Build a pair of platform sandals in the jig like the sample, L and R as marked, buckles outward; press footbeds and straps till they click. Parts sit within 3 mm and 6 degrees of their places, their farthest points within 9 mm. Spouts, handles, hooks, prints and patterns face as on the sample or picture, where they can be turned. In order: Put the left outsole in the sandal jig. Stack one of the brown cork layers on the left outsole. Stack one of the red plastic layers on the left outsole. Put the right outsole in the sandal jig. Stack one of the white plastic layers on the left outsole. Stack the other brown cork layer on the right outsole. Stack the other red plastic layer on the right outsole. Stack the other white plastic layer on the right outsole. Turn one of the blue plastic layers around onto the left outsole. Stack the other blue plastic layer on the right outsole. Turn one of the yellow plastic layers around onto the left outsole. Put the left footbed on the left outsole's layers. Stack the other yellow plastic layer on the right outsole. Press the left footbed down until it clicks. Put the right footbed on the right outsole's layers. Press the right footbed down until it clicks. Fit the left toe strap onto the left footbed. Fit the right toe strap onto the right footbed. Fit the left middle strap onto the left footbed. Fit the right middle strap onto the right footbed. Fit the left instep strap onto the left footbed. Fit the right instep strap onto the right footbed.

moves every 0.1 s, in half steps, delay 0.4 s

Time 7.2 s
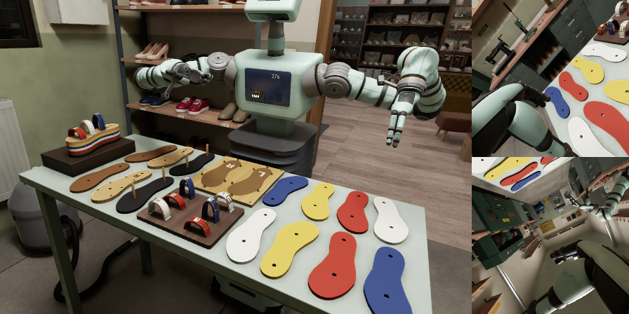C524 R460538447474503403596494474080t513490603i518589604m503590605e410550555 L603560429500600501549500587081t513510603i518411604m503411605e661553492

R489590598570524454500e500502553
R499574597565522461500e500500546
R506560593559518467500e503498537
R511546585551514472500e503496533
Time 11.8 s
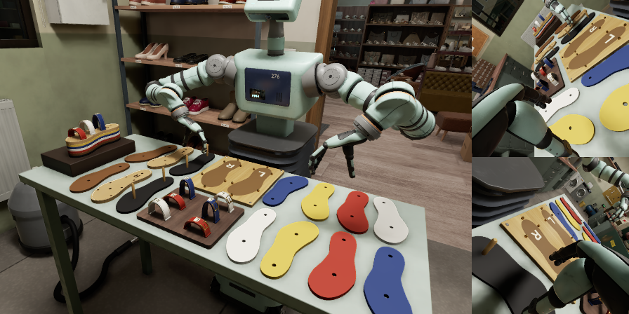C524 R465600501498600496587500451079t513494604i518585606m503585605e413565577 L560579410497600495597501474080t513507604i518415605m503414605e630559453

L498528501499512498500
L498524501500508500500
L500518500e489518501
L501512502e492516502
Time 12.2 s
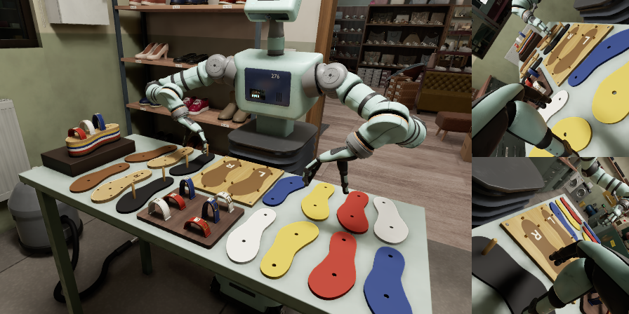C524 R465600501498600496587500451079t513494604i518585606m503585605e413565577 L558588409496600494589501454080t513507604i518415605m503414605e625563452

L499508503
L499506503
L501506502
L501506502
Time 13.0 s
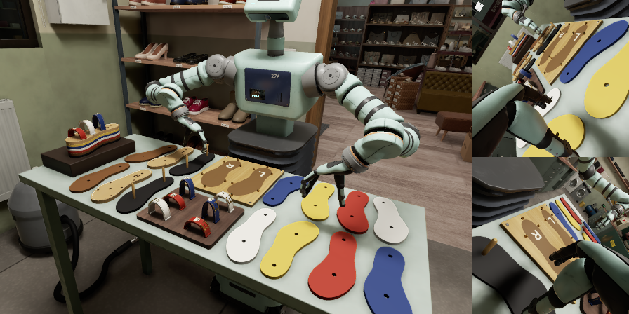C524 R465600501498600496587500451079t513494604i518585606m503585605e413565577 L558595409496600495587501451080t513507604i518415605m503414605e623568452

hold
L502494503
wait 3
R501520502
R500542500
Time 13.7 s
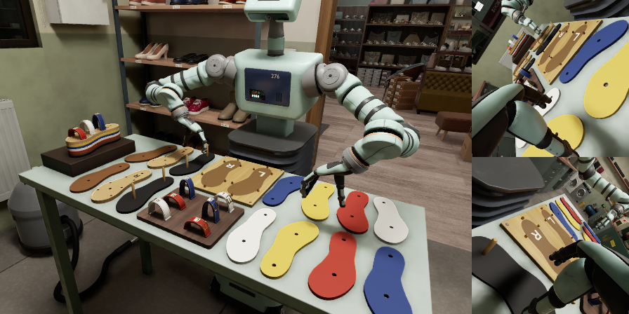C524 R465600501498600496587500451079t513494604i518585606m503585605e413565577 L558595409496600494587501451080t513507604i518415605m503414605e623568452

R500552500e519544510
R499554503
R500542504
R502526503
R501514502
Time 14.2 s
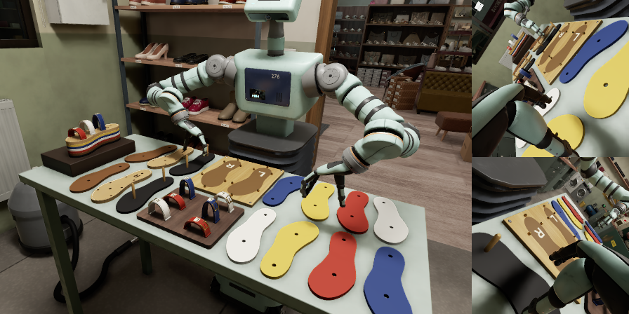C524 R465606501498600496587499451079t513494604i518585606m503585605e416571578 L558595409496600495587501451080t513507604i518415605m503414605e623568452

R500508500
R500504500
hold
hold
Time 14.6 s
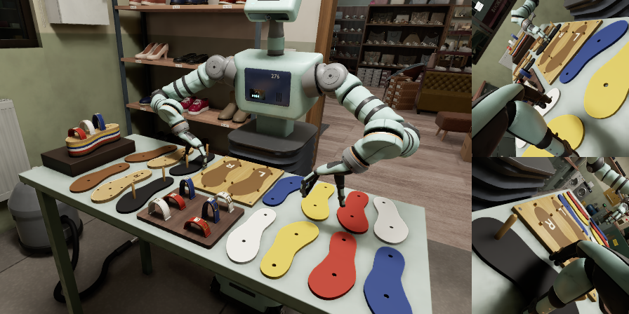C524 R465615501498600496587499451079t513494604i518585606m503585605e418575580 L558595409496600494587501451080t513507604i518415605m503414605e623568452

Rt500505500i500497500m500495500
hold
R498498501i500497500m500495500
Rt500504500i500497500m500495500
Rt500505500i500496500m500495500
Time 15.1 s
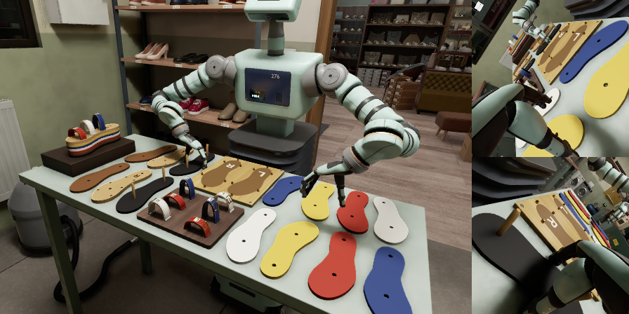C524 R465616501498600496587499451079t513494605i518585606m503585605e419575580 L558595409496600494587501451080t513507604i518415605m503414605e623568452

Rm500499500
Rt500499500i500497500
Ri500496500
hold
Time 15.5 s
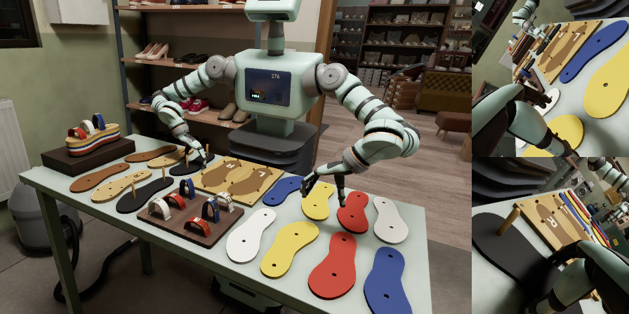C524 R465616501498600496587499451068t513499605i518580606m504580605e419575580 L558595409496600495587501451080t513507604i518415605m503414605e623568452

R501498502i500496500
R501488502t500503500i500499500
R501476502t500507500i500497500m500498500
R508460498t500512501i500495500m500496500
R519448489t500511501i500493501
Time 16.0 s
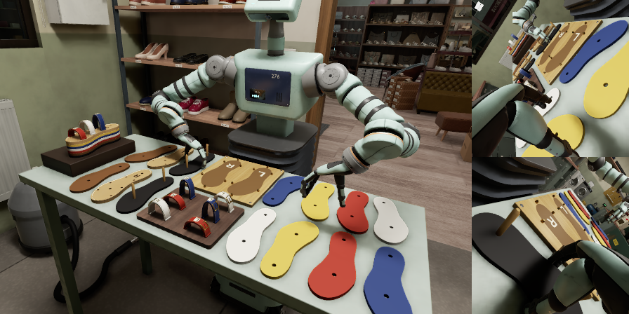C524 R465616501498600496587499451068t513498604i518577605m504580605e419575580 L558595409496600495587501451080t513507604i518415605m503414605e623568452

R546454472t500512500i500491500m500494500
R570468458
R580478450e520528406
R583484448i500493500e530530403
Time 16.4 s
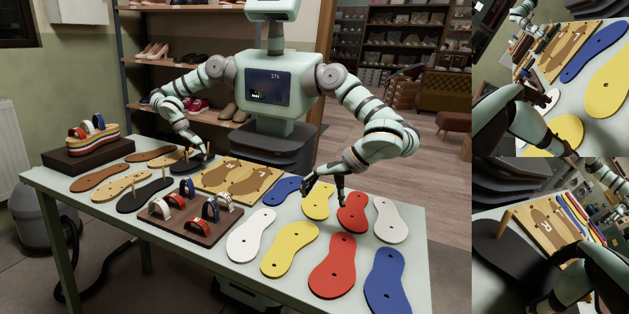C524 R468607499498600496587500451064t513501605i518576606m504580605e416572576 L558595409496600494587501451080t513507604i518415605m503414605e623568452

R583488448e537524403
R582490449e542520407
R584492450e549516413
R584494450e554512417
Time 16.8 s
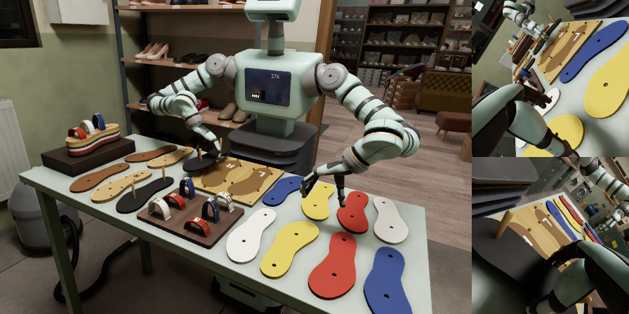C524 R486603487498600496587500451064t513500604i518575605m504579605e420576556 L558595409496600495587501451080t513507604i518415605m503414605e623568452

R582496449e558510424
R576500452499500498500
R562504463
R544508473
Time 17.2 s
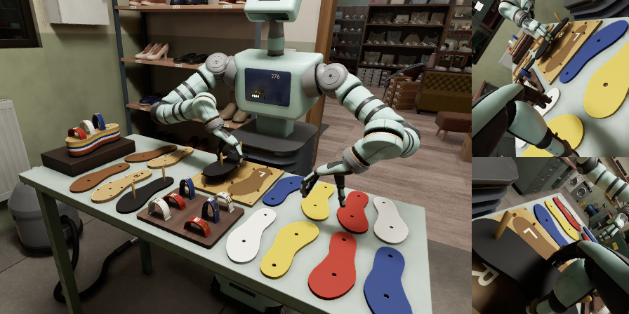C524 R502603477498600496587500451064t513500604i518575605m504579605e431579536 L558595409496600494587501451080t513507604i518415605m503414605e623568453

R525510484
R510512494
R503506501
hold
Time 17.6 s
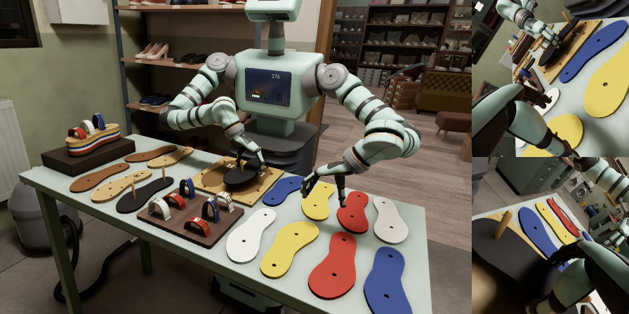C524 R516604467498600496587500451064t513500604i518575605m504579605e442580524 L558595409496600495587501451080t513507604i518415605m503414605e623568452

hold
hold
R501502502498500501500
R503510501497502502500
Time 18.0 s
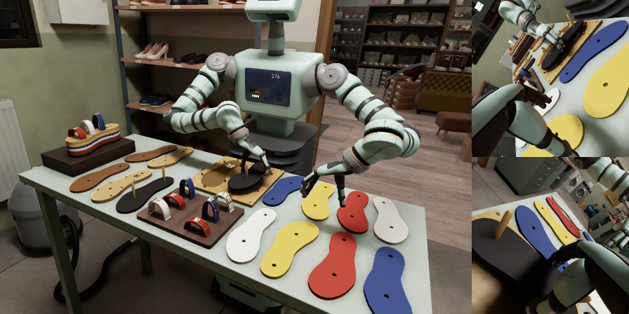C524 R518606466498600496587500451064t513500604i518575605m504579605e444582523 L558595409496600495587501451080t513507604i518415605m503414605e623568453

R501514502
R499516503
R499520503
R499518503
R500510504
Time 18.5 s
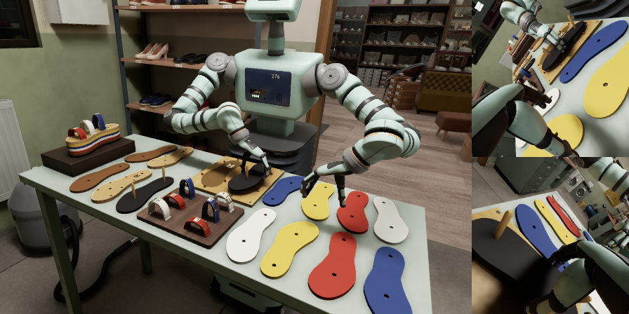C524 R518608466497600495587500451064t513500604i518575605m504579605e444583524 L558595409496600495587501451080t513507604i518415605m503414605e623568453

hold
Rt501513501i499493500
hold
Rt501510501i499495500m500497500
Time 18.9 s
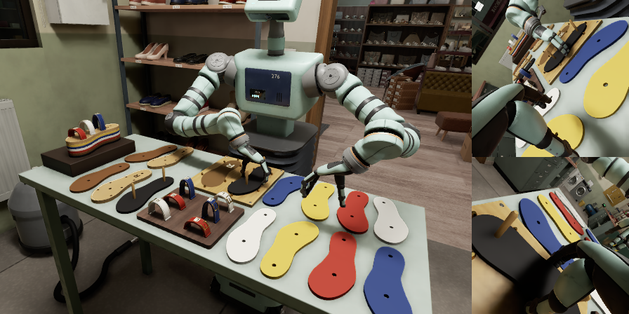C524 R518613466497600494587500451064t513500604i518575605m504579605e445585526 L558595409496600495587501451080t513507604i518415605m503414605e623568452

R501498502t500503500i500498500m500499500
R500500500t500499500i501500500m500501500
Rt500499500i501501500
R499496503t500499500i500503500m500502500
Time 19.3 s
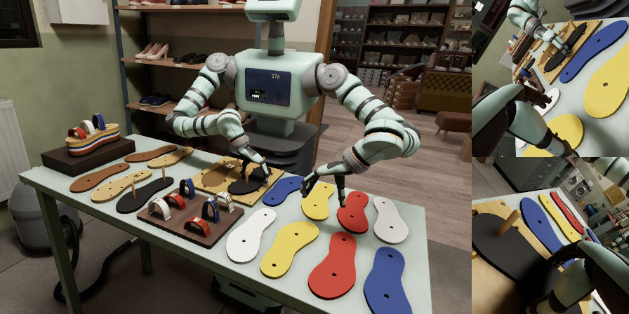C524 R518613466497600494587500451064t513500604i517576605m503579605e445585526 L558595409496600495587501451080t513507604i518415605m503414605e623568452

R497480504t500498500i500503500m500503500e500498496
R492464507t500495500i500507500m500506500
R464460522500502500500t500495500i500508500m500506500
R435464539500504500500m500503500
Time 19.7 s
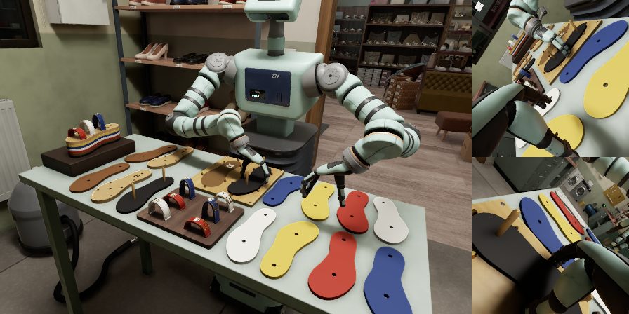C524 R518613466498600494587499451068t513498604i518576605m503580605e445585526 L558595409496600494587501451080t513507604i518415605m503414605e623568453

R416476550500504500500
R407486555502504499500e434488578
R403492557502504499500t500501500
R403496557500504500500
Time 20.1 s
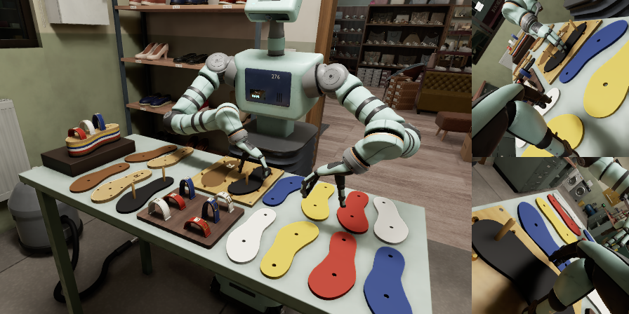C524 R513606469497600494586499450080t512492604i518585605m503586605e438582529 L559595409496600495587501451080t513507604i518415605m503414605e623568452

R403498557500506500500
R402500558503506501500e457474602
R403500557503504501500
R403500557503504501500
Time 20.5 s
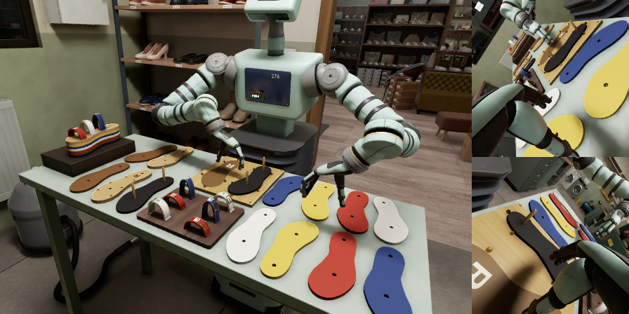C524 R492604480498600494585499447080t513493604i518586605m503586605e424578548 L558595409496600495587501451080t513507604i518415605m503414605e623568453

R403500557502504499500
R403502557500504500500e490458597
R403502557501506502500e497458589
R403502557501506502500e503456579
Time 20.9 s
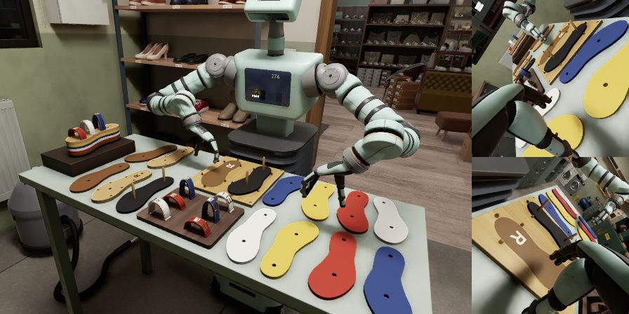C524 R469604494498600495582499443080t513493604i518586605m503586605e416571571 L558595409496600495587501451080t513507604i518415605m503414605e623568452

R403504557501504502500
R403506557502504499500
R403510557502506499500
R407512555501506502500
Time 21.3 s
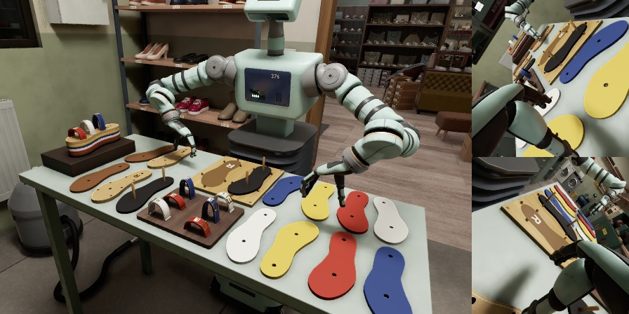C524 R450604505498600495581499441080t513493604i518586605m503586605e415561592 L558595409496600495587501451080t513507604i518415605m503414605e623568452

R423516546
R443520534501502502500
R469522518
R491522508
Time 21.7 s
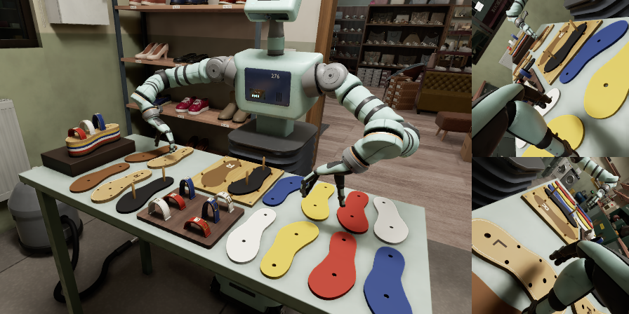C524 R429606517499600495578498438080t513493604i518586605m503586605e417554604 L558595409496600495587501451080t513507604i518415605m503414605e623568452

R499512503
hold
hold
R503506501
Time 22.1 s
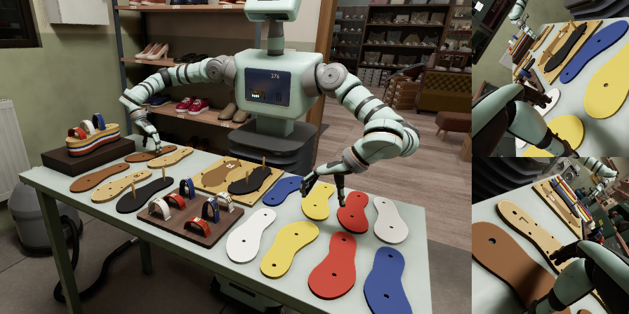C524 R418611522498600496578499437080t513493604i518586605m503586605e419555606 L558595409496600494587501451080t513507604i518415605m503414605e623568452

R503516501
R501516502
R502510503
hold
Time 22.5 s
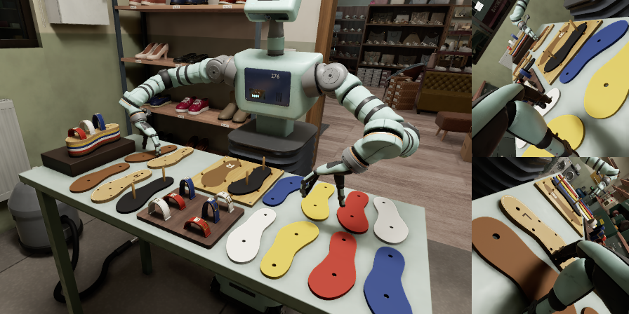C524 R418613523498600496578499437080t513493604i518586605m503586605e419556606 L558595409496600494587501451080t513507604i518415605m503414605e623568452

R501500502
hold
hold
R501498502
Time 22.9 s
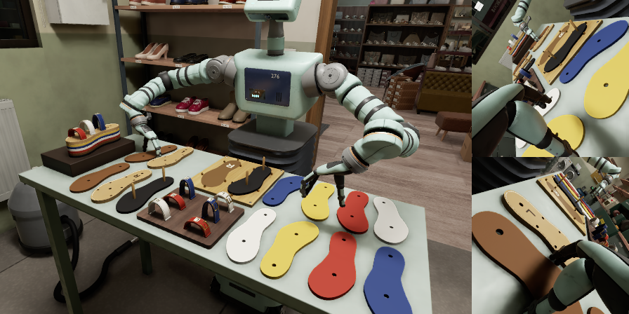C524 R419616523498600496578499437080t512493604i518586605m503586605e419558605 L558595409496600494587501451080t513507604i518415605m503414605e623568452

L501494502
R501496502e498506501 Le501506493
Re495508503 Le505512488
Re492506502 L501496502e507516487
Re492504502 Le506514485
Re494504501 Le507514484
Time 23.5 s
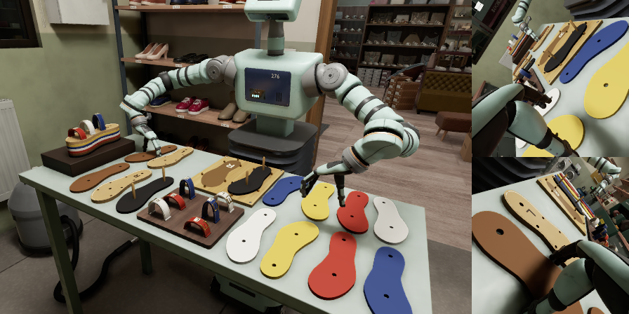C524 R419616523498600496578499437080t512493604i518586605m503586605e419559606 L558594409496600494587501451080t513507604i518415605m503414605e623568452

Re494506501 L501496502e506516485
R501498502e496508500 L501496502e504514486
Re497508499 L501498502e503510489
R501500502t501500500m500500501 Le501508493
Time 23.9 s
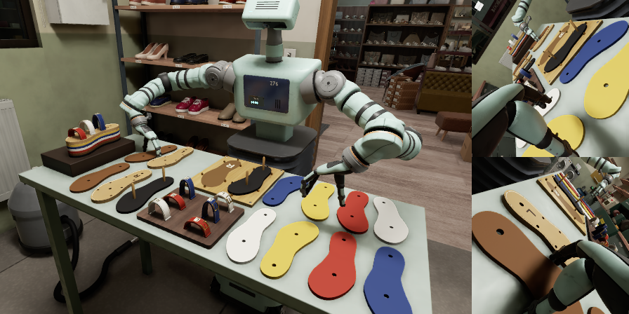C524 R419616523498600496578499437080t512493604i518586605m503586605e418560606 L558595409496600494587501451080t513507604i518415605m503414605e625572449

hold
hold
hold
R501500502
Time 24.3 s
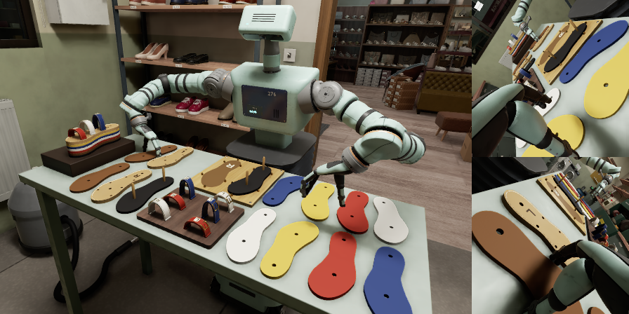C524 R419616522498600496578499437080t512493604i518586605m504586605e417562607 L558595409496600494587501451080t513507604i518415605m503414605e626574447

hold
hold
Re503522501
Re508554498
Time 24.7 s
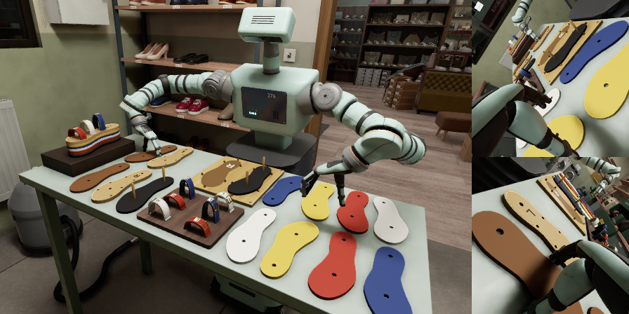C524 R419616523498600495578499437080t513493604i518586605m504586606e417562607 L558595409496600494587501451080t513507604i518415605m503414605e626574447

Re511566496
Re510554494
hold
Rt499500500
hold
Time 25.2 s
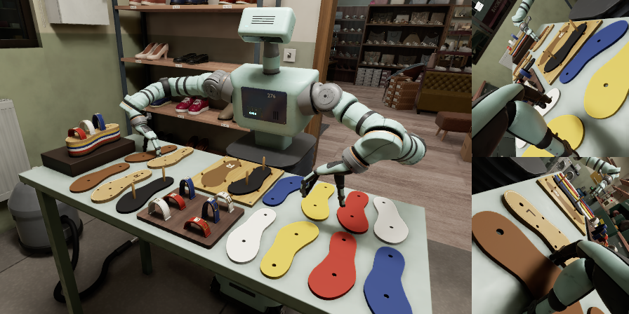C524 R419616523498600495578499437080t513493604i518586605m504586606e419571607 L558595409496600494587501451080t513507604i518415605m503414605e626574447

Rm500500499
hold
Rt500507501i500495501m500496500 L501498490
Ri500494500m500494500 L504498466
R500500500 L504498438502498499500
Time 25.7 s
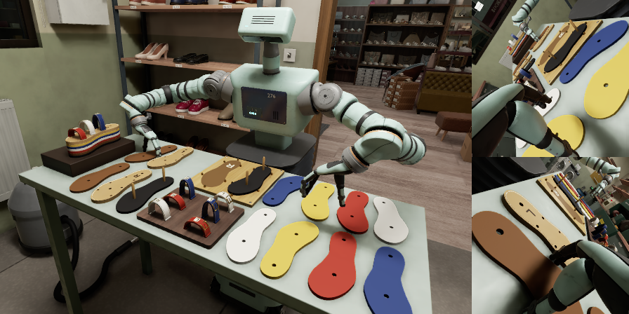C524 R419616523498600496578499437080t512493604i518586605m503586605e420574607 L558595409496600494587501451080t513507604i518415605m503414605e626574447

Rt500505500i500496499m500494500 L505500415
Ri500495500m500494501 L506506400499496498500
Rt500505500i500494500m500494500 L507516398499496498500
Rt500501500i500493500m500499500 L506528412499498498500
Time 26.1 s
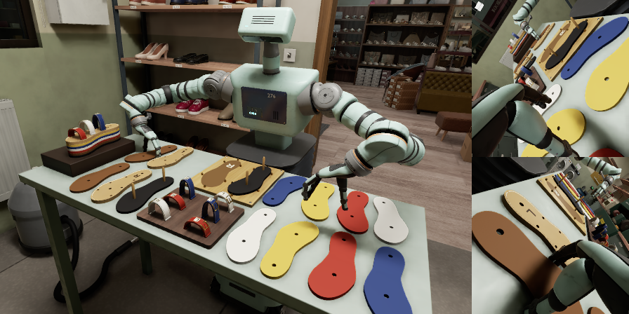C524 R419616523498600496578499437072t512497604i518581605m504582605e420574606 L559595401496600496588502452080t513507604i518415605m503414605e622573444

Rt500503500i500498500 L503540443499498498500
R499496503t500508501i500496501m500499501 L502542471
R502484503t500513501i500494501m500497501 L501532490
R507468501t500514501i500492501m500495500 L500518500
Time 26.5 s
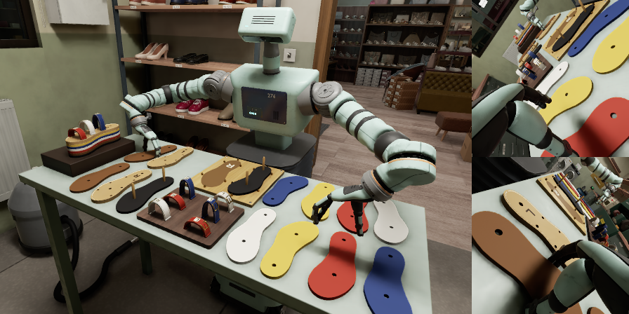C524 R419616522498600496578499437068t513498604i518576605m504579605e420574606 L560601379496600497589502454080t513507604i518415605m503414605e604569435

R517450493
R534440483t500512501i499491500 L503500501
R557442470500496500500e479470475
R576450460e475476459
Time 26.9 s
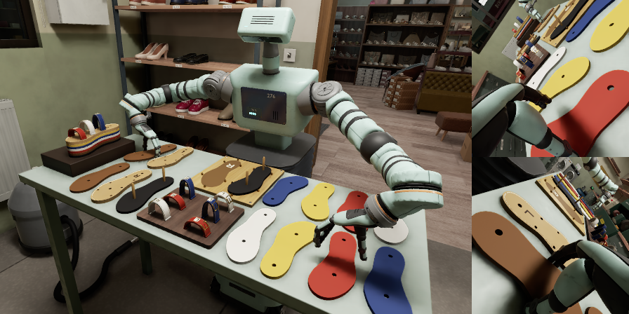C524 R419613522498600496578499437066t513500604i518577605m504580605e419572607 L560607376497600497589501454080t513507604i518415605m503414605e598570434

R584460453499496498500e472472449
R588468453499494498500e470472439
R590476452499494498500e470486427
R592480451499496498500e472506417
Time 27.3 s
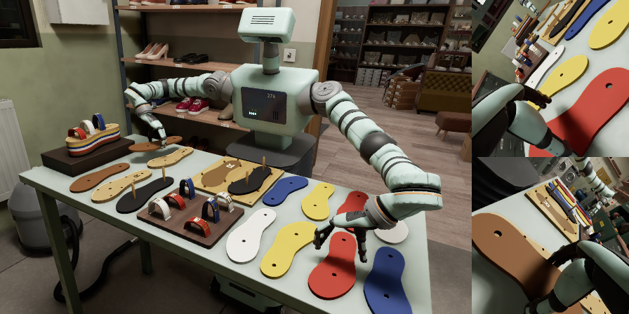C524 R433600514497600496579500439065t512499605i518576605m504579605e415565602 L560608376497600496589501454080t513507604i518415605m503414605e598570434

R592484451499496498500e477526403
R593486450499494498500
R593488450497494499500 L500496504
R593490450496494497500
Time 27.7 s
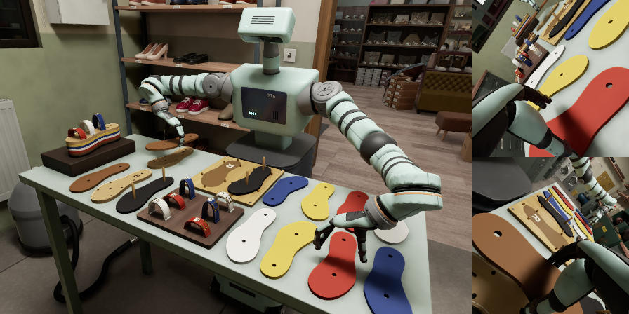C524 R450596505497600497581500441065t512499605i518576605m504579605e408561586 L560608376497600496589501454080t513507604i518415605m503414605e598570434

R595490449498494497500
R593492450499496498500e526530371
R593494450497496499500e538528375
R595496449497494499500
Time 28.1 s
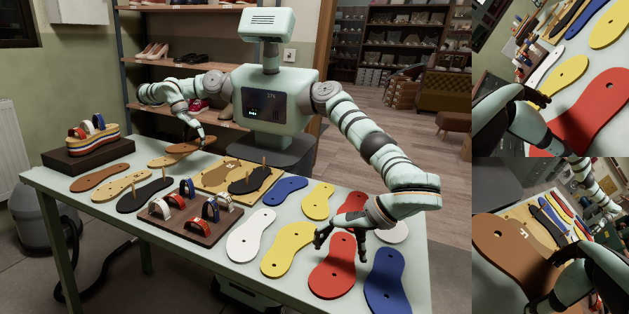C524 R470594493498600496583500445065t512499605i518576605m504579605e406568561 L560607376497600496589501454080t513507604i518415605m503414605e598570434

R593496450499494498500
R593498450499494498500
R592502451e570514408
R585504455497496499500e569514422
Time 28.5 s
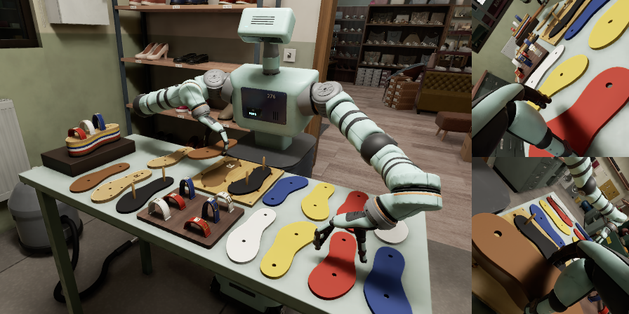C524 R490593482498600496585499448065t512499605i518576605m504579605e414572534 L560607376497600496589501454080t513507604i518415605m503414605e599570434

R569504463497496499500e557512443
R550506474497496499500
R530510488
R513510495
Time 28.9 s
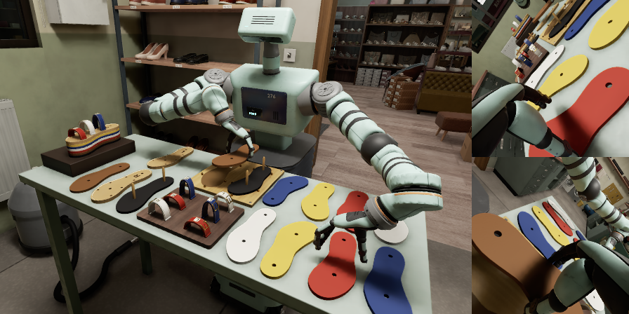C524 R512594469499600496587499451065t512499605i518576605m504579605e428573514 L560608376497600496589501454080t513507604i518415605m503414605e599570434

hold
hold
hold
hold
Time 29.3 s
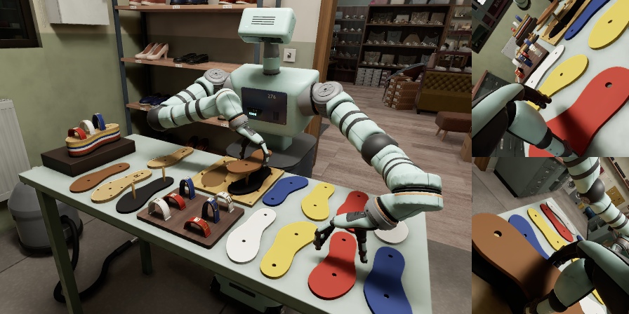C524 R517597466499600496588499452065t512499605i518576605m504579605e434575508 L560608376497600496589501454080t513507604i518415605m503414605e599570434

hold
L498496505
hold
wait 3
Le499490498
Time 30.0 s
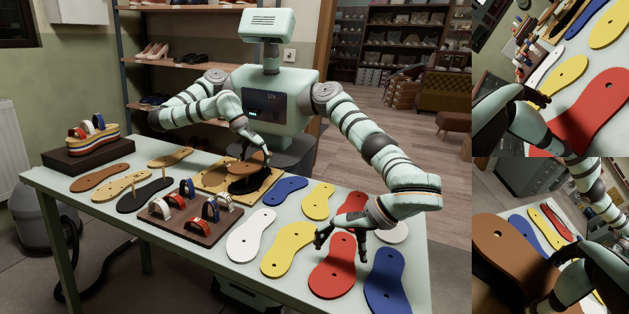C524 R517597466499600495588499452065t512499605i518576605m504579605e434576508 L560608376497600496589501454080t513507604i518415605m503414605e599570434

hold
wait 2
R503502501502500499500 L501516506
R506506499504498500500 L504534507
R504508500 L503532505
